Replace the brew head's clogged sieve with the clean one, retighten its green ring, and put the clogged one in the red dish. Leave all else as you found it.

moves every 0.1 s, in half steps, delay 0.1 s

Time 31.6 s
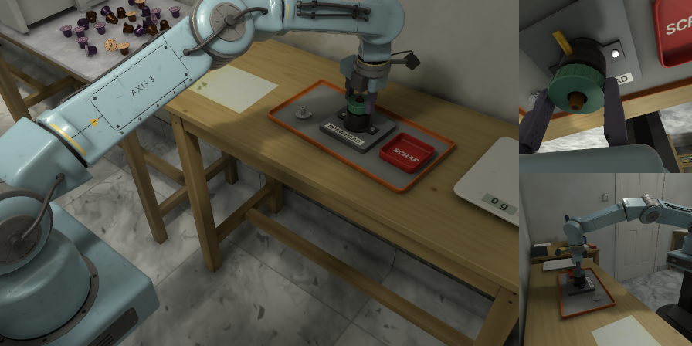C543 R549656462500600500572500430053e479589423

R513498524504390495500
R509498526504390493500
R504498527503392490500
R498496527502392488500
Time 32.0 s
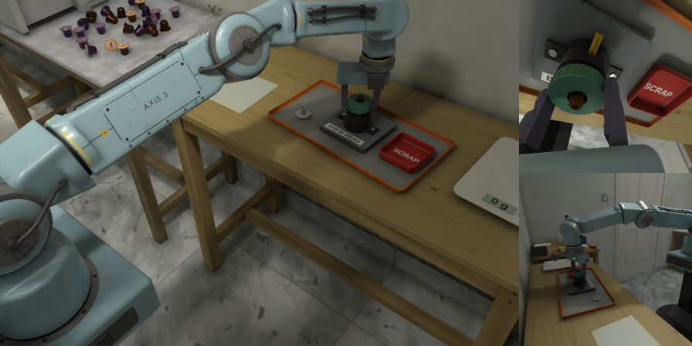C543 R551656467503600503600497506053e483593420

R494496526499390489500
R489496525498390490500
R483498523498392493500
R480500517497394495500
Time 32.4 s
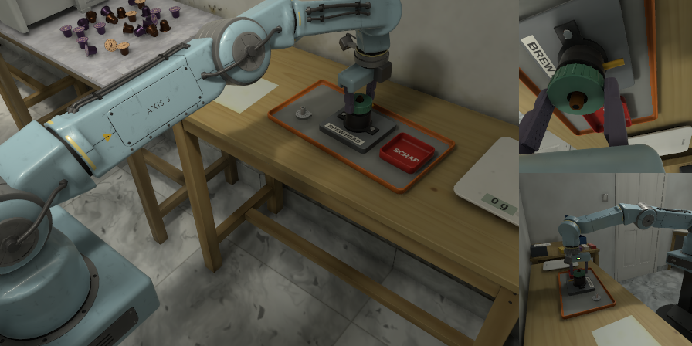C543 R548656472504600504563495578053e483594420

R477500512495394496500
R475500508496396499500
R475500502494396500500
R474500496493396502500
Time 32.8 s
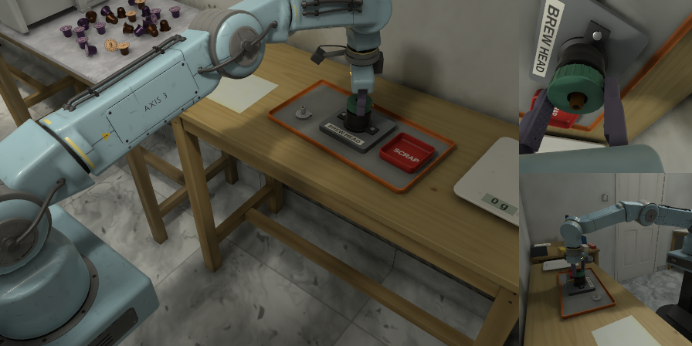C543 R543656474502600503488497599053e481589421

R475500492493394502500
R478500486496394502500
R480498483497392500500
R484498479498392499500
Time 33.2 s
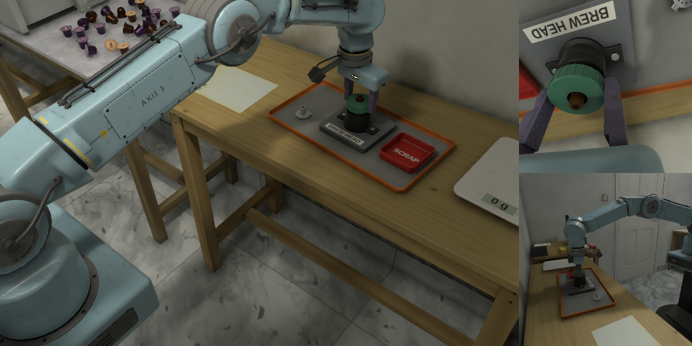C543 R539656471500600501420499560053e480582419

R488498477498392499500
R495498475500392497500
R499498473500390497500
R505498475500392497500
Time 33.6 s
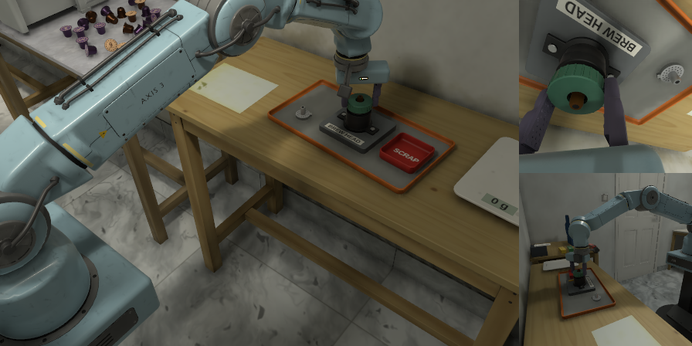C543 R537656466499600500402499481053e483575413

R509498477501394498500
R514498480501396498500
R517496483503400497500
R519496487503402497500
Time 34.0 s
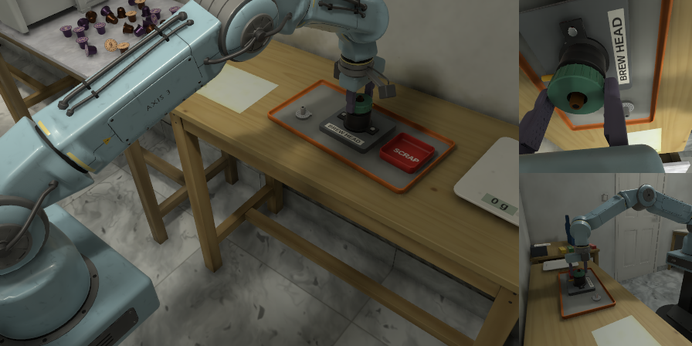C543 R540656462499600499444499417053e487575408

R522494493501402498500
R521492497503406500500e526522475
R520494498503420500500e526524475
R517498499501440498500
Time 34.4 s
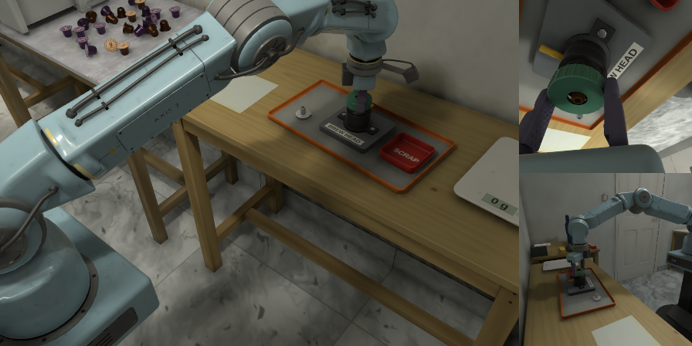C543 R545655460500600500511500401053e492579403

R509500502500464500500
R502500501
hold
hold
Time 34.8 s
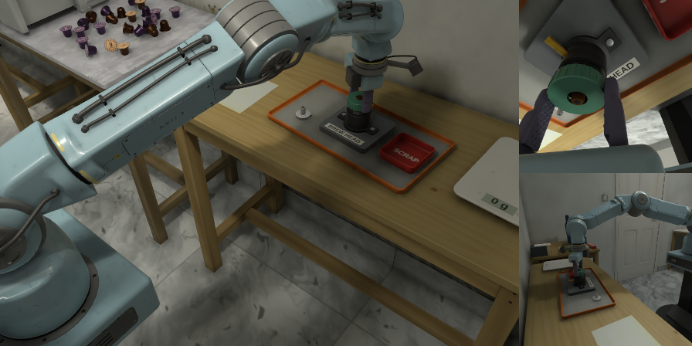C543 R546655461500600500526500404053e493581403

R500486500
R499472502500502500500
R489462509500516500500
R478466523500532500500
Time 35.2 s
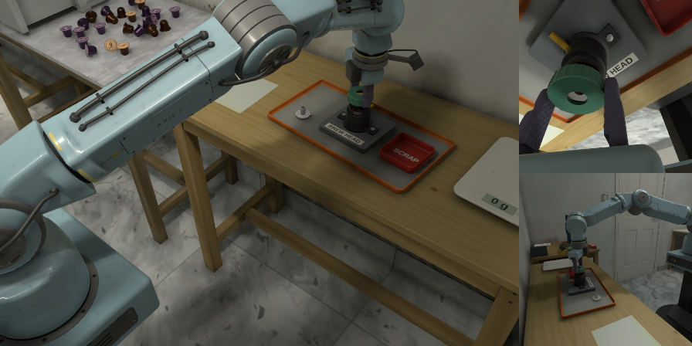C543 R545650461500600500521500402053e492578403

R458478543500556500500e465476538
R444492560499576502500e453486555
R431502578499588502500e442500571
R429510587498594499500e429514584
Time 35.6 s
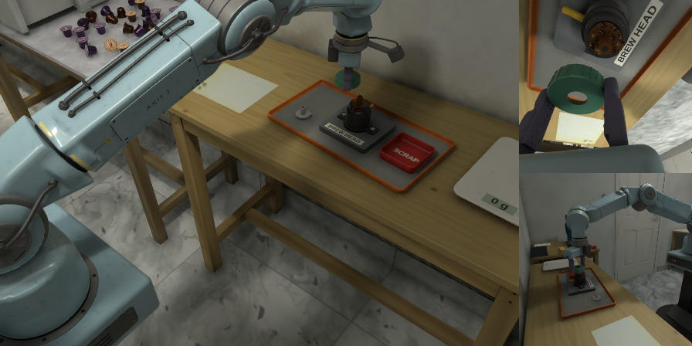C543 R533647474499600500469500405053e482575415

R429524589498594499500e431536583
R436546585500588500500
R455572562500570500500
R477584536501542498500
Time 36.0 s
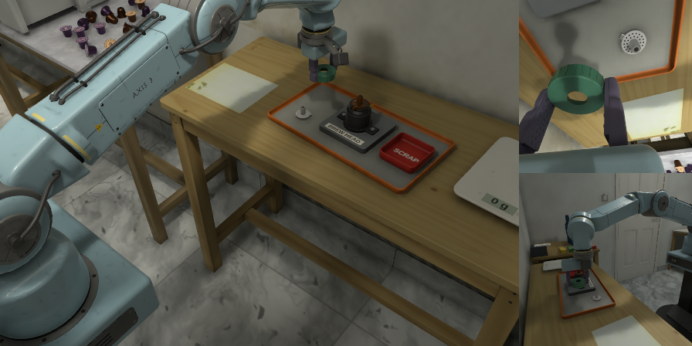C543 R520656491500600500418500442053e471587429

R490578515503520500500
R496552505
R500528500
hold
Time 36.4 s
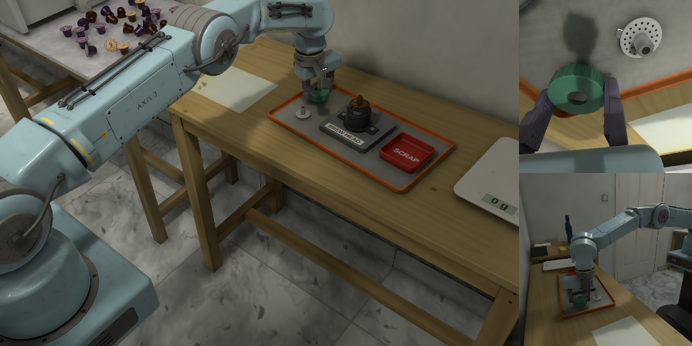C543 R518669493500600501413501450053e470595431

hold
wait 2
R500502500
R500506500
R500512500501500498500
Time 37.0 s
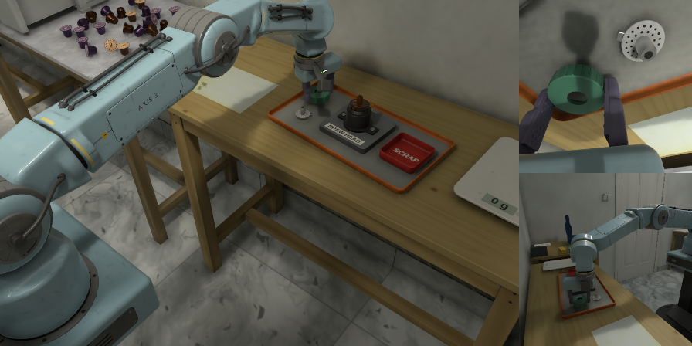C543 R519669493500600501414501450053e471595431

R500514500
R500512500
R500508500500500500510
R500504500
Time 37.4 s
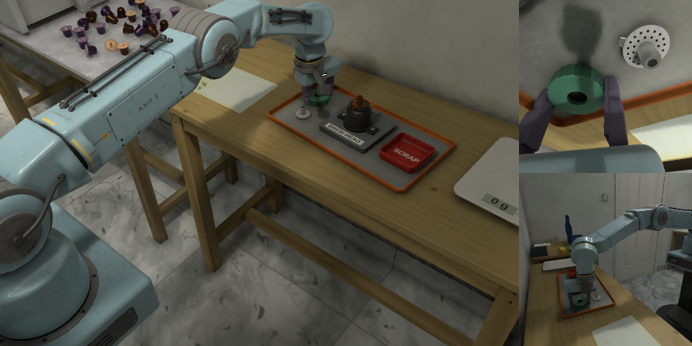C543 R519672493501600502414502450053e471596431

hold
hold
hold
hold
R496498499499500502500
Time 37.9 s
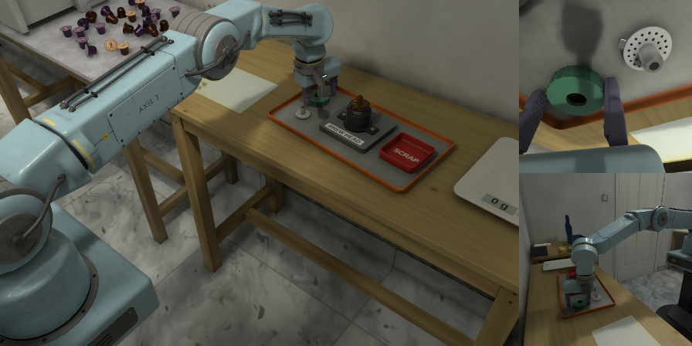C543 R519672493501600502414502450063e471597431

R493494496
R494482498499500502500
R498466499
R501440498497502500500
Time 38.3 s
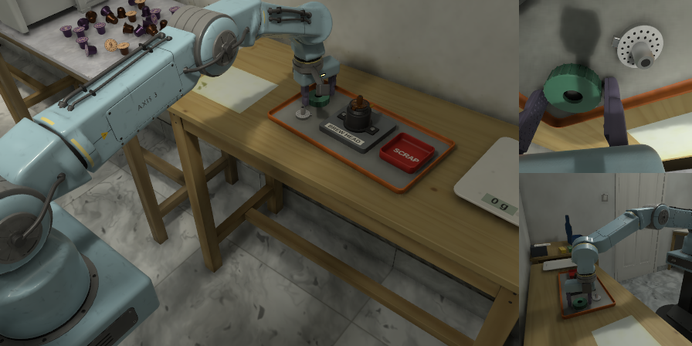C543 R518670493500600501413500450063e470593431

R504416495497508500500
R512408489500526500500
R526414475500550500492
R545438460499576502500
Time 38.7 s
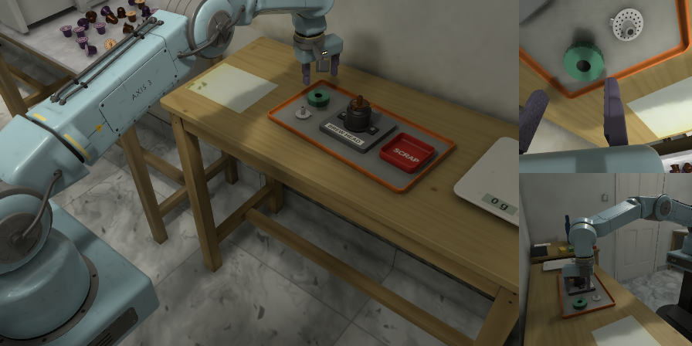C543 R520652491500600500407500463063e470582429

R562464445499598502483
R573486433500606500500
R570496431500604500482
R560500438499588502500
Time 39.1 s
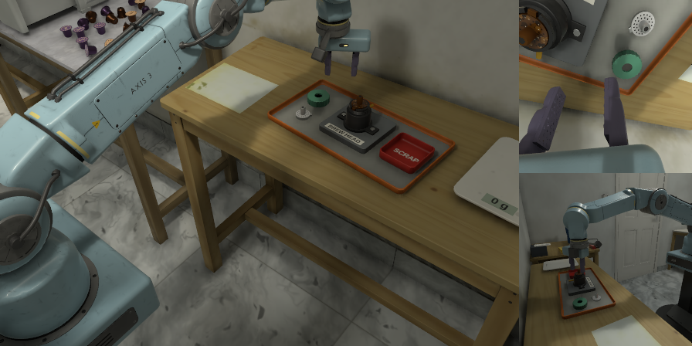C543 R533645478500600500406500535041e476579422

R547502451499568502489
R525510471500540500500
R510518488498518499500
R503514497
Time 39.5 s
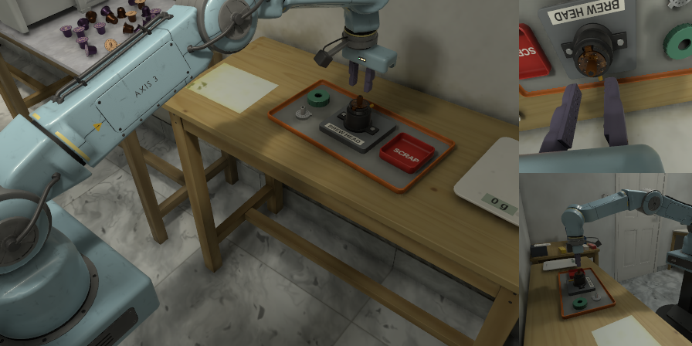C543 R542646469500600501430499571026e479580420

R500504500500500500500
hold
R500500500
R500502500
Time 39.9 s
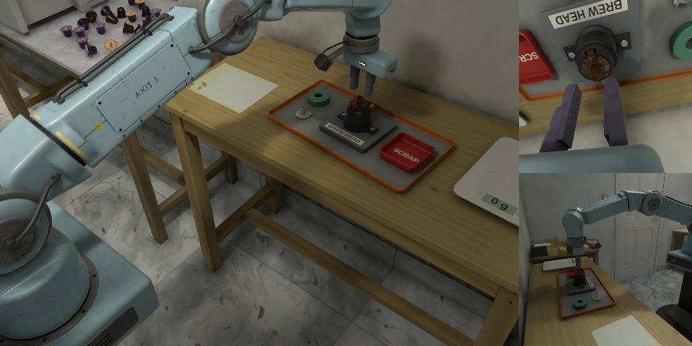C543 R542647469500600500431500572026e479580420

hold
R500504500500500500497
R501508498
R501518498500500500496
